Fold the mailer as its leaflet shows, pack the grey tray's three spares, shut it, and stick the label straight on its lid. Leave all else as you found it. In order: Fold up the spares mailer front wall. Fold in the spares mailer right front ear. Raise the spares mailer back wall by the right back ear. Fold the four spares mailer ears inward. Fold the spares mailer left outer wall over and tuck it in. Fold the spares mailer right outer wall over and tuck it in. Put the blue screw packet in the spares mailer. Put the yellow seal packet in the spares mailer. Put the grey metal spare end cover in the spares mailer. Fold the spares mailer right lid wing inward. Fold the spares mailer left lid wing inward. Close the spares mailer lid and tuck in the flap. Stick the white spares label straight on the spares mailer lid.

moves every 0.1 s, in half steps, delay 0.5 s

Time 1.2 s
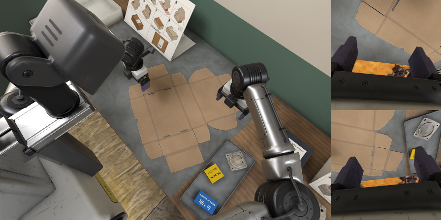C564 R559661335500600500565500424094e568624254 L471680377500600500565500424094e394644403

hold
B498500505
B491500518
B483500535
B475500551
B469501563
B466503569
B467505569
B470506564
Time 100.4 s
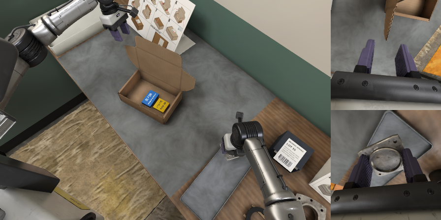C564 R560695309500600500600500506057e565622232 L456654416520596481447494415040e384625374

R418482573500480500500
R416484569500480500500
R413484569500480500500
R414494566500480500500
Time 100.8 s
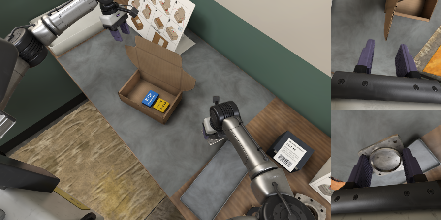C564 R543691324500600500598500521057e562621249 L456654415520596481447494415040e384625374

R410498564501482502500e453498582
R410498564503482501500
R410498564502482499500
R410500564500482500500
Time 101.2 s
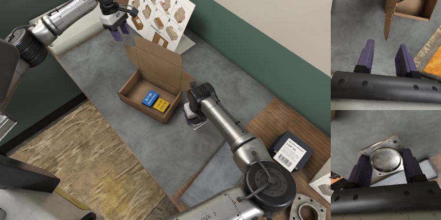C564 R524688341500600499593500537057e556620266 L456654416520596481447495415040e384625374

R409498562500484500500e431504576
R409498562500484500500e428504571
R410498564500482500500e424506567
R410500564500482500500e418508561
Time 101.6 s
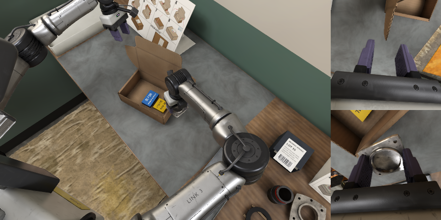C564 R505688354500600500587500549057e545621283 L456654416520596481447494415040e384625374

R411500561502482499500
R414504559503484501500
R423518554501486502500
R447546539500490500500
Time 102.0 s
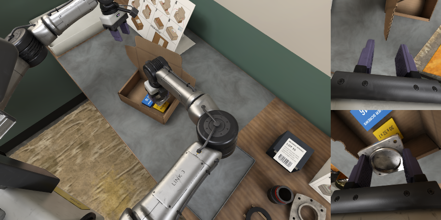C564 R486688367500600499580500559057e530622299 L456654416520596481447494415040e384625374

R469574523502494499500e450544518
R491588508e468548510
R500584500e480548502
R504570500500500500500e486542499
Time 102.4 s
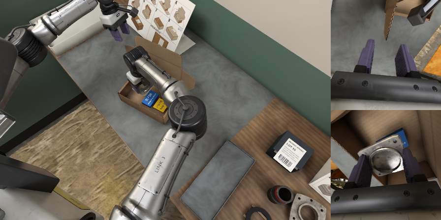C564 R471690378500600500574500567057e512626310 L456654416520596481447494415040e384625374

R503550501
R501524502
R500508500
hold
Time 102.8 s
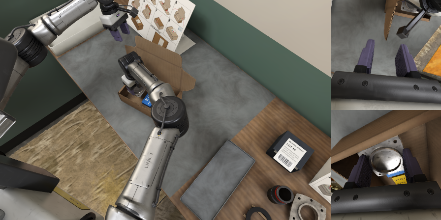C564 R466708381500600500572500569057e504636312 L456654415520596481447494415040e384625374

hold
R502500499500500500517
hold
hold
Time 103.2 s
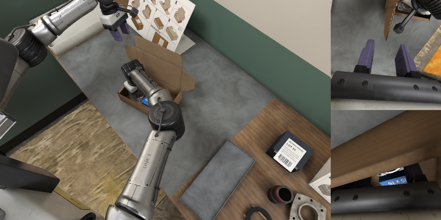C564 R466713381500600500572500569057e502640312 L456654416520596481447495415040e384625374

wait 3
R498476501
R500430500
R504394500
R511386496501498502500e539428491
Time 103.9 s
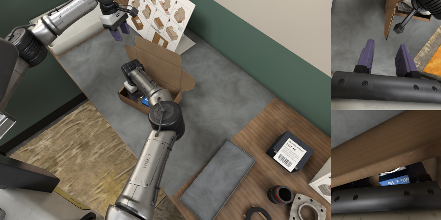C564 R467713381500600500572500569073e502640312 L456654416520596481447494415040e384625374

R530398484504496507500e561434477
R557418470510494513500e590448460
R580440459512492516500
R591452453513490518500
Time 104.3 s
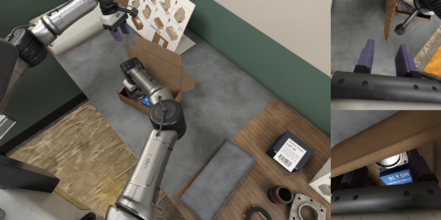C564 R467701381500600500572500569074e506633312 L456654416520596481447494415040e384625374

R592458452514488520500
R592460452514488520500
R593462449514490520500e589500407
R593460449514490520500e579500403
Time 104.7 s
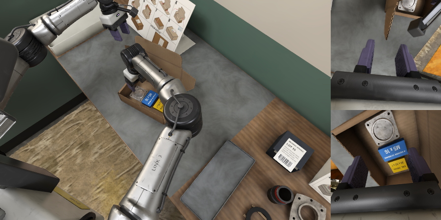C564 R477683376493600506569501572074e523622304 L456654416520596481447495415040e384625374

R592458452514490520500e569504405
R592460452514490520500e560506406
R591460453514488520500e550504409
R592460454514488520500
